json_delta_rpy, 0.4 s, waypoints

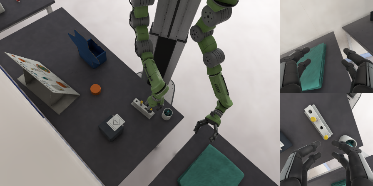R 480 20 151, 0 1 -100, -52 85 1, 28, tips 18 -22 147, 18 22 147, -18 22 147, -18 -22 146. L 558 359 122, 90 -38 -22, -44 -78 -45, 89, tips 18 53 146, 18 -52 147, -18 -52 147, -18 52 147. Base. Camera 1041 -38 1372, -46 -3 -89, -24 97 9

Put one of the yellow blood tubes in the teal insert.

{"right": {"position": {"x": 2.7, "y": 0.1, "z": -65.2}, "rotation": {"roll": -0.7, "pitch": -0.3, "yaw": 0.0}, "thumb": {"thumb_x": 0.0, "thumb_y": -0.1, "thumb_z": 0.0}, "index": {"index_x": 0.0, "index_y": 0.1, "index_z": -0.1}, "middle": {"middle_x": 0.0, "middle_y": 0.1, "middle_z": -0.1}, "ring": {"ring_x": 0.0, "ring_y": 0.8, "ring_z": 0.1}}, "left": {"position": {"x": 0.1, "y": 0.1, "z": -0.1}, "rotation": {"roll": 0.1, "pitch": 0.0, "yaw": 0.0}, "thumb": {"thumb_x": 0.0, "thumb_y": 0.8, "thumb_z": 0.3}, "index": {"index_x": 0.0, "index_y": -0.3, "index_z": 0.0}, "middle": {"middle_x": 0.0, "middle_y": -0.2, "middle_z": 0.0}, "ring": {"ring_x": 0.0, "ring_y": 0.3, "ring_z": 0.0}}, "base": {"forward": 0.1, "left": 0.0, "turn_left": 0.0}}
